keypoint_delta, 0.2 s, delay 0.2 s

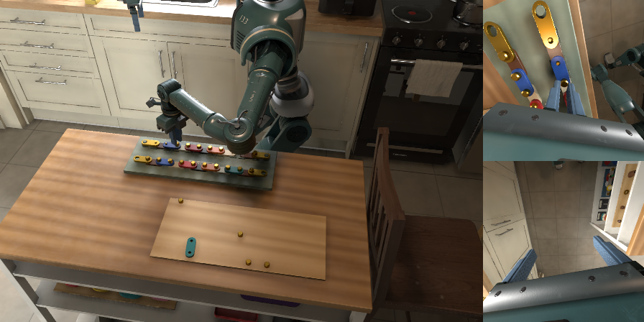R -407 775 1567, 0 100 0, 5 0 -100, 110. L -229 979 1092, 0 100 0, 63 0 78, 14. Base. Camera 1043, 0 71 71, 100 0 0

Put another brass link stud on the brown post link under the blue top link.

R500500500 L539489438505500509492500493 B500500500
